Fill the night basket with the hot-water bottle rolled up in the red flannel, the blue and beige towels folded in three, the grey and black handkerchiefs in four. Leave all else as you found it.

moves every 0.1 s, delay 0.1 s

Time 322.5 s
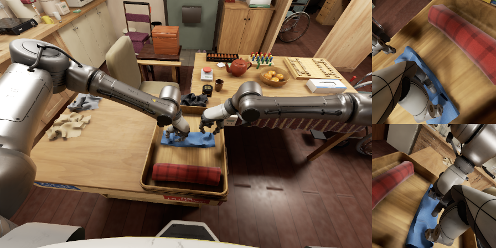C552 R524636346500600500401500513017t515527635i517574635m507547580r489543571e624562304 L483649347456590506411456512015t515472634i516427635m507453580r489457571e408551331

L493484500498498487500
L493484500498497487500
L493484500498497488500
L493484500499497488500
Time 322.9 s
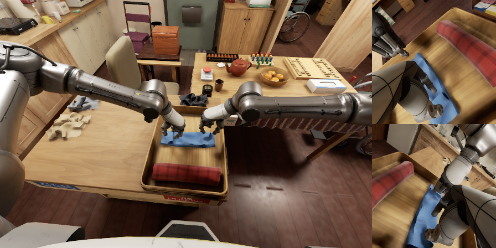C552 R524636347500600500401500513017t515527635i517574635m507547580r489543571e624562304 L481642348474597503404474510015t515472634i516427635m507453580r489457571e395549325

L493484498499497489500
L493484498499497489500
L494485498499498490500
Re499501501 L494486498499498492500e486494490
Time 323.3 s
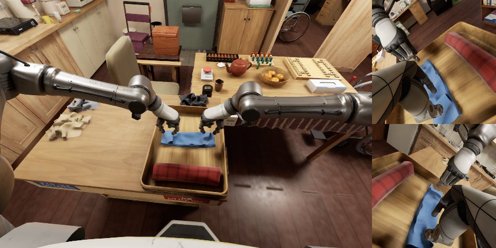C552 R525635347500600500401500513017t515527635i517574635m507547580r489543571e624562304 L479636347490599501401490506015t515472634i516427635m507453580r489457571e385548319

L495487499499498493500
L495489498500498494500
L496492498500498496500
L498494498499499497500
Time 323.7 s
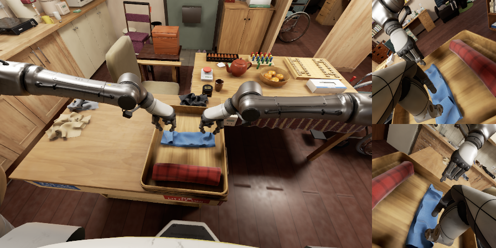C552 R525635347500600500401500513017t515527635i517574635m507547580r489543571e624562304 L477631347499600500400499503015t515472634i516427635m507453580r489457571e380546315

L499496499
hold
hold
hold
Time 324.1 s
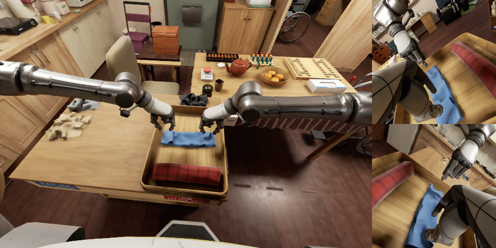C552 R525635347500600500401500513017t515527635i517574635m507547580r489543571e624562304 L477630347500600499400500503015t515472634i516427635m507453580r489457571e379546314

R499501499500500498500t501504500i500498500 L501502498501499502500t500498500i499502500
R499502499500500497500t502508500i500495500 L501504498501499503500t501495500i500505500
R499504498500500496500t501506500i500492500 L502506499500500504500t501492500i500509500
R499505498499500494500t501506500i500490500 L502508499500500506500t501491500i500505500
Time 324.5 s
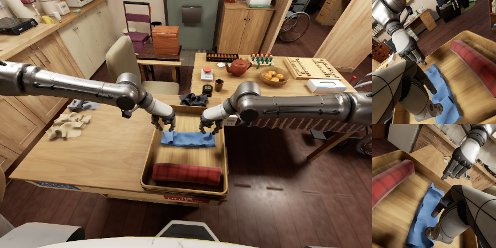C552 R524637346504600500401504513008t516534635i517570635m507547580r489543571e623562306 L477632347496600500400496502008t516467634i516432636m507453580r489457571e381546315

R499506499499499493500t501505500i500495500 L502510499501500507500t501497500i501505500
R499507499500499493500t500502500i500497500 L502512499501500507500t500497500i500504500
R498509498500500493500t501509497i502491497m500500499r500500499 L502513499501500507500t500497499i501505498
R499509498499500494500t500501500i500499500m500501500r499500500e487500510 L502513499501500506500t501486496i502515495m500500497r500500498
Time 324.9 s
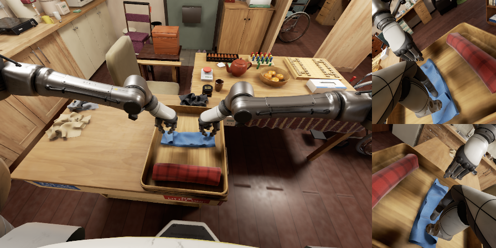C552 R524640346514599499402514513000t517539634i517561635m507547580r489544571e618562309 L477638347486599501401486502000t517461634i517439635m507453580r489457571e385548319

R499509498499500495500t500505499i500496499m500500499r499500500 L503512499500500505500t500500501i500499501m500500501r500500501
R499509499500500496500t500510497i501491497m500500497r500500497 L502513499500500505500t499498500i500501500m500501500r499500500
R499509499500500496500t500498501i500501501m500500501r501500500 L502513499501500504500t499500500i500499500m500500497r500500497
R499510499500500497500m500500502 L502512499501500503500t500502501i500497501m500500501r500500501
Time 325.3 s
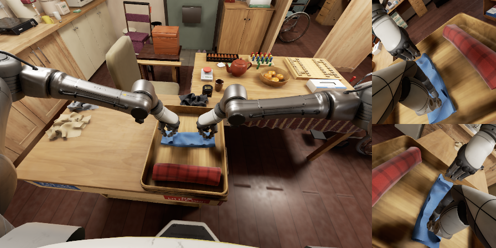C552 R524645346521598498403521512000t517544633i518558634m507547578r489543569e614563312 L478644347479598501402479502000t517458633i518443634m507453578r489457570e390551322

R499510499500500497500m500500502r500500502 L502512500500500502500r500500501
R499510498 L501513500500500502500i499497501m500500502r500500502e509507505
R499510499500500499500 L501512500t500501500e507505504
R500510499i500501500 L501511499
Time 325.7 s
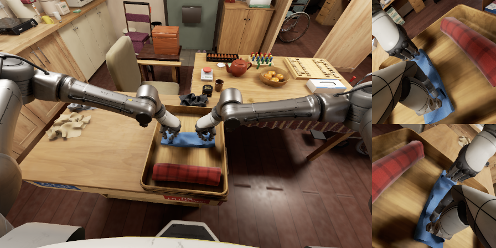C552 R524650346524597497404524512000t517539635i517561636m507547580r489543571e612566313 L478650348476597501403476502000t517460635i517438636m507453580r489457571e393554323

R500509499 L501509499
R500507499 L500507499
R500505498 L500505499
R500504498 L501504498
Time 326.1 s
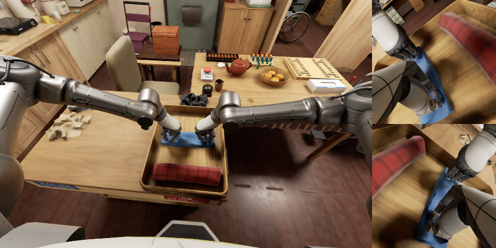C552 R524653346524597497404524512000t517539635i517562636m507547580r489543571e612568312 L478653348476597501403476502000t517461634i517438636m507453580r489457571e393557324

hold
L500500499
hold
hold
Li500499500
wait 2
L499499499
R501499499 L498499498
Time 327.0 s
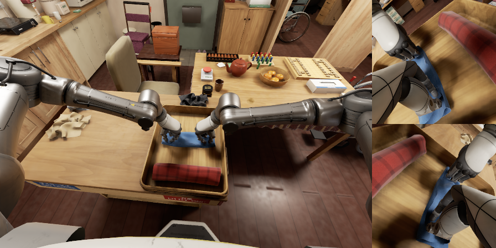C552 R524654346524597497404524512000t517539635i517562636m507547580r489543571e612569312 L478654348476597501403476502000t517461634i517438635m507453580r489457571e393557324

R502499499 L497500498
R503500499 L497500499
R504500498 L496500499
R504499498 L495499499
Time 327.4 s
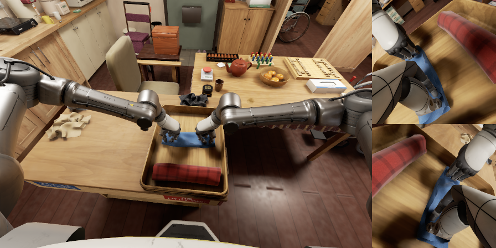C552 R525654346524597497404524512000t517539635i517562636m507547580r489543571e613569312 L477654348476597501403476502000t517461634i517438635m507453580r489457571e392557323

R504499498 L494499499
R504499498 L495500499
R504500498 L496500499
R503500499 L497500499
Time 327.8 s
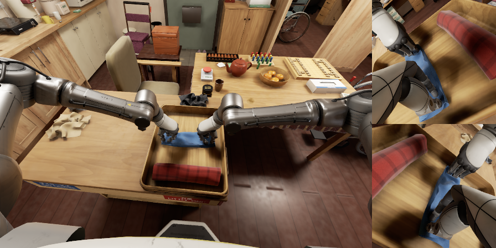C552 R527654346524597497404524512000t517539635i517562636m507547580r489543571e614568311 L475654348476597501403476502000t517461634i517438635m507453580r489457571e391556322

L498499499
R501499499 L498499498
hold
hold
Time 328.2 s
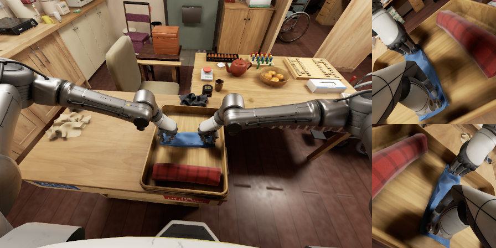C552 R527654346524597497404524512000t517539635i517562636m507547580r489543571e614568311 L474654347476597501403476502000t517461634i517438635m507453580r489457571e390556322

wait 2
Li499500501
hold
L500500499
hold
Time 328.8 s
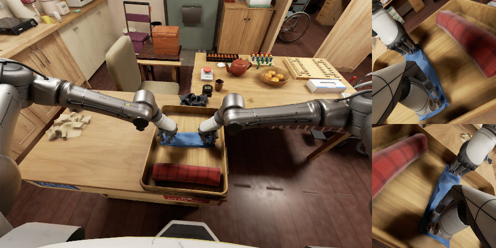C552 R527654346524597497404524512000t517539635i517562636m507547580r489543571e614568311 L474654348476597501403476502000t517461634i517438636m507453580r489457571e390556322

Li500500499
hold
hold
R499500499
hold
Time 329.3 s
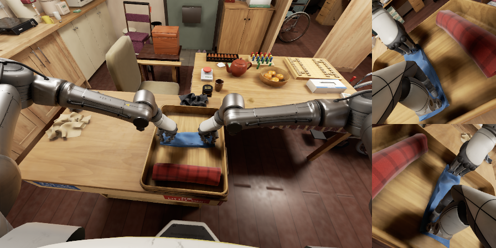C552 R527654346524597497404524512000t517539635i517562636m507547580r489543571e614569311 L474654348476597501403476502000t517461634i517438635m507453580r489457571e390556322

R499501499499500500500
R498501500 L500500500500500501500
R498500500
R499500500
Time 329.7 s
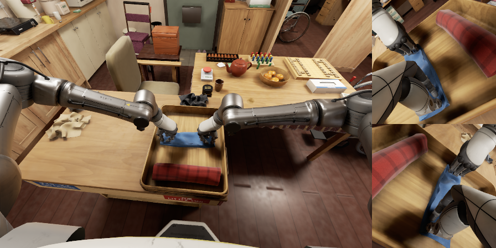C552 R526654346524597496404524512000t517539635i517562636m507547580r489543571e613569311 L474654348475597501403475502000t517461634i517438635m507453580r489457571e391556322

hold
R499500499
hold
hold
Ri499501500
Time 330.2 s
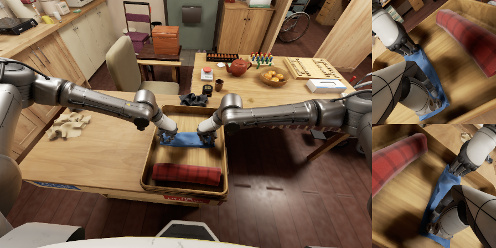C552 R526655346524597496404524512000t517539635i517561635m507547580r489543571e613569312 L474654348475597501403475502000t517461634i517438635m507453580r489457571e391556322

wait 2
R501499499 L499499499
R502499499
R503499498500500499500 L498500498
R505500498 L497500498500500501500i499499501
R505500498500500499500 L497499498
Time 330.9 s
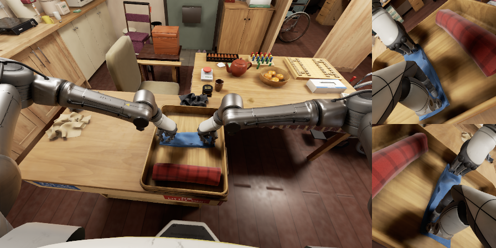C552 R527655346525597496404525512000t517539635i517562635m507547580r489543571e614569311 L473654348475597501403475502000t517461634i517438636m507453580r489457571e390556322

R506499497500500499500 L497500498499500501500
R506499497501500498500 L496500499
R505500498 L496500499500500502500i500501499
R504500498500500499500
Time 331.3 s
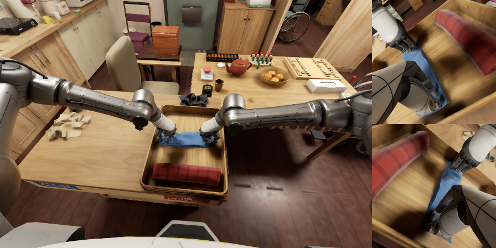C552 R530655345527596497404527512000t517539635i517562635m507547580r489543571e615568310 L472654348473596500404473502000t517461634i517437636m507453580r489457571e390555322

R504500498 L498500498
R503500498 L498500498
R503500498
hold
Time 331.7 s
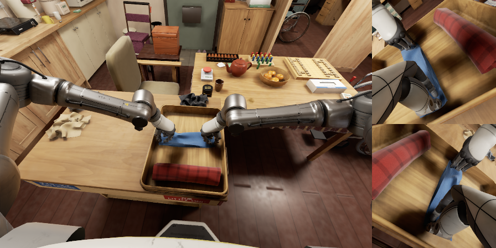C552 R531655345527596497404527512000t517539635i517563636m507547580r489543571e616568310 L471654347473596500404473502000t517461634i517438636m507453580r489457571e390555322

Ri500499500
hold
hold
R501500499500500499500i500498500
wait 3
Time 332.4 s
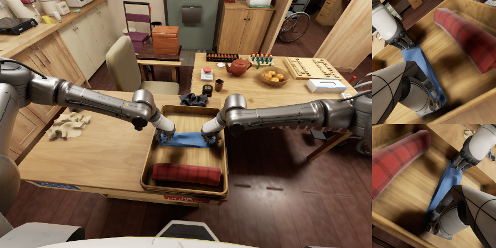C552 R531654345527596497405528512000t517539635i517563636m507547580r489543571e616568310 L471654347473596500404473502000t517461634i517438636m507453580r489457571e390555322

R500494499i500498499 L500493499
R500487499 L500488500500500501500
R499484499500501500500 L501485500
R499485499i500501500 L501486499
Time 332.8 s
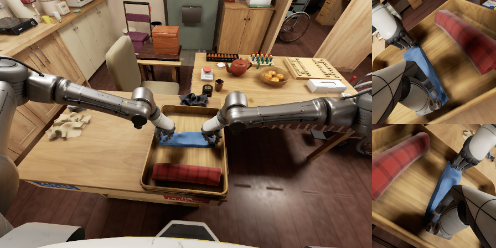C552 R531650345528596497405528513000t517539635i517561635m507547580r489543571e616565310 L471650347472596500404472502000t517461634i517438635m507453580r489457571e389553321

R499490499 L501491499501500500500
hold
L500499499
hold
R500498499t500499499i500502500 L500498499t500502500i500498500
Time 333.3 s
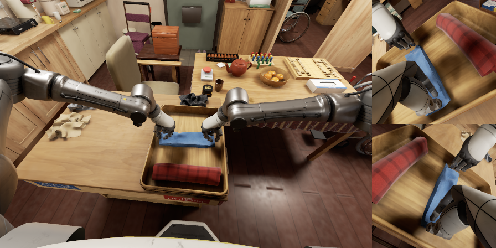C552 R531648345528596496405528513000t517539635i517561635m507547580r489543571e616564310 L471648347472596501404472502000t517461634i517438635m507453580r489457571e389551321

R501493498500500502500t499496499i499505500e501494500 L500493499500500498500t499505500i499495500
R502487498500499504500t499492500i499508500 L500487499500499496500t499508500i499491500
R504481499501499505500t498490500i499510500 L500480499500499495500t498510500i499490500
R505476498501500507500t498490500i499511500 L500475499500500494500t499510500i500490500
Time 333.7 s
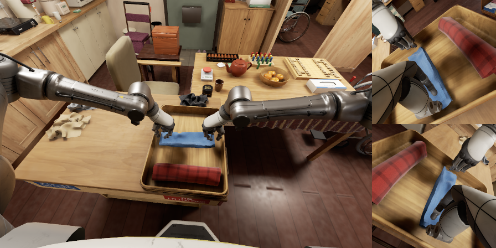C552 R532643344523597497403523512011t515532634i517569635m507547580r489543571e619560308 L471643347477597501403477501011t515469634i516430635m507453580r489457571e386549319

R506470499501500508500 L500470499499499492500
R507466499501500508500i500504500 L500466499499499492500e488481490
R508464499501500508500 L500464499500499492500e488480489
R509464498500500507500 L500464500500498493500
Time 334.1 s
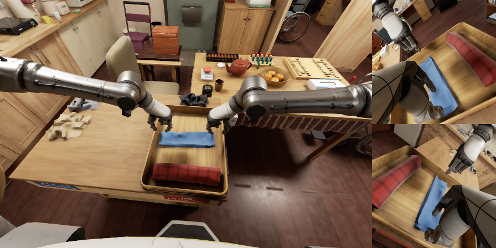C552 R534629345511599499401511512021t514525634i516577635m507547580r489543571e627553302 L472629348489599500401489500021t514475634i517424635m507453580r489457571e380541314

R510466498500501506500 L500467500499498494500
R510469499500501506500 L500469500499499494500
R509473500500501505500 L500473500500499495500
R507478499500501503500e505487493 L500478500500499497500
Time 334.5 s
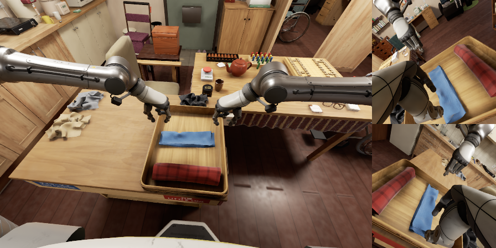C552 R538615345502600499401502514021t514525634i516577635m507547580r489543571e633546296 L472615348498600500400498498021t514475634i517424635m507453580r489457571e376535310

R505484499500500502500 L500484500500499498500
R504488499500500501500 L500488500
L500494499
R501498499
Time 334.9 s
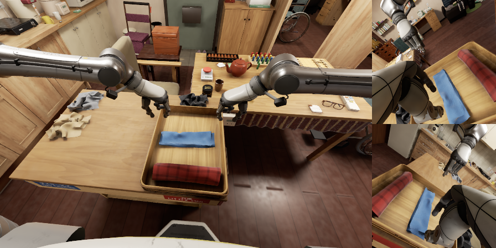C552 R539611345500600500401500514021t514525634i516577635m507547580r489543571e635543294 L472610349499600500400499497021t514475634i517424635m507453580r489457571e375534308

hold
R500499499
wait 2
L500499499 B500502500
B500507500
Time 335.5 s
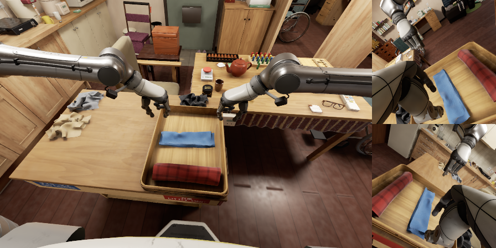C552 R540611345500600499401500514021t514525634i516577635m507547580r489543571e634543294 L472611348499600500400499497021t514475634i517424635m507453580r489457571e374534308

B500515500
L497500499500500499500 B500523500
L496500499 B500531500
B500538500
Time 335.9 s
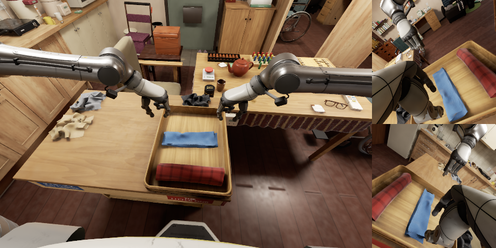C552 R539611345500600499401500514021t514525634i516577635m507547580r489543571e631543294 L471611349499600500400499497021t514475634i517423635m507453580r489457571e371534308

B500544500
B500550500
B500556500
B500561500
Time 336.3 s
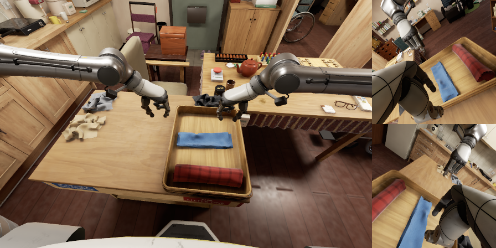C552 R539611345500600499401500514021t514525634i516577635m507547580r489543571e630543294 L472611349500600500400500497021t514475634i517423635m507453580r489457571e370534308

B500564500
B500567500
B500570500
B500571500
